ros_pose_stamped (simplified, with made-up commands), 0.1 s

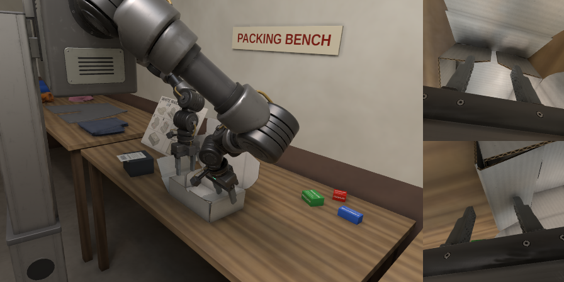R 445 -112 87, 40 16 -90, -17 98 10, 61. L 421 141 84, 1 0 -100, 99 14 1, 58. Base. Camera -97 -848 583, 51 80 -32, 85 -53 4
right_pose: {position: {x: 0.4452, y: -0.1123, z: 0.0873}, orientation: {x: -0.074, y: 0.972, z: 0.067, w: 0.211}}
right_gripper: {position: 0.0608}
left_pose: {position: {x: 0.4212, y: 0.1409, z: 0.0844}, orientation: {x: 0.655, y: 0.756, z: 0.004, w: 0.003}}
left_gripper: {position: 0.0585}
base: {forward: 0.0000, left: 0.0000, turn_left: 0.000}

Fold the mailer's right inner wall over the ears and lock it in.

right_pose: {position: {x: 0.4475, y: -0.1024, z: 0.0862}, orientation: {x: -0.072, y: 0.973, z: 0.075, w: 0.207}}
left_pose: {position: {x: 0.4202, y: 0.1419, z: 0.0717}, orientation: {x: 0.655, y: 0.756, z: 0.001, w: 0.000}}
left_gripper: {position: 0.0619}
base: {forward: 0.0000, left: 0.0000, turn_left: 0.001}
